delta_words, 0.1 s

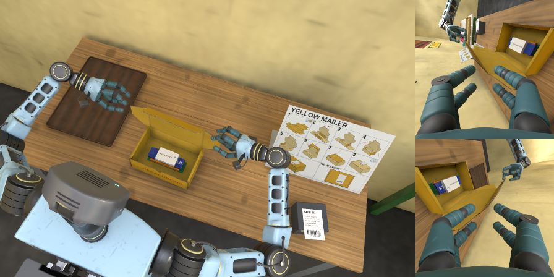R 142 994 533, -80 39 45, -27 -92 30, 30, tips 19 -23 131, 19 23 131, -19 23 131, -19 -23 131. L -197 995 667, 90 39 -22, -40 91 -3, 30, tips 18 23 132, 19 -23 131, -19 -23 131, -19 23 131. Base. Camera 2085, 9 88 47, 99 -10 0

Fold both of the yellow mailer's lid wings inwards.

R right 26 down 2 near 4 tipaway 18 ccw 20 tipright 17 open 1t500499500i500500500m500500500r500499500 L left 20 down 2 away 15 tipaway 25 cw 20 open 1t500501500i500500500m500500500r500501500 B500500500
